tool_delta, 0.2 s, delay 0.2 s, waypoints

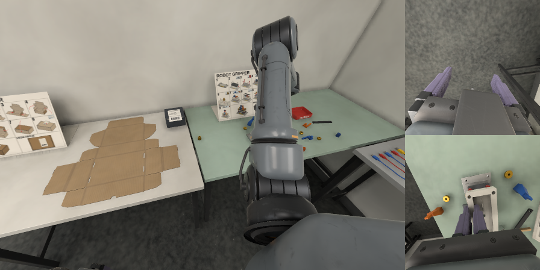R 348 549 627, 0 100 -1, -24 1 97, 11. L -321 673 1, 0 100 0, 10 0 99, 94. Base. Head -84 44. Camera 1448, 0 69 72, 100 0 0

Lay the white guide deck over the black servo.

R500500509500500500489 L500500500 B500500500 E502500
